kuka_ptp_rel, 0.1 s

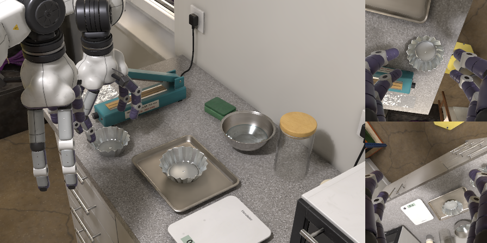R joints 129 16 -101 79 126 -98 -51, 665 -71 271, 0 0 -100, -38 92 0, 202, tips 29 -117 235, 29 116 235, -29 116 235, -29 -116 235. L joints 108 40 -85 106 -72 101 -49, 617 239 113, 0 0 -100, -47 -88 0, 130, tips 29 78 235, 29 -78 235, -29 -78 234, -29 78 234. Torso joints 512. Camera 1192 -824 987, -24 76 -60, 95 30 -1

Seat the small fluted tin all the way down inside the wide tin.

L: PTP_REL {A1 -0.33, A2 0.10, A3 -0.13, A4 0.24, A5 -0.32, A6 -0.28, A7 0.04}
